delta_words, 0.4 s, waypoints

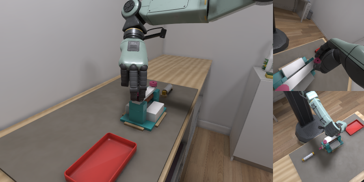R 9 206 445, 0 100 0, -4 0 -100, 23, tips 19 33 149, 31 75 150, 8 76 150, -14 52 67. Camera 334, 1 41 91, 100 -2 0

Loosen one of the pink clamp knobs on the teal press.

R down 1 near 1 cw 14 open 3t500499500i500502500m500503500r500500500
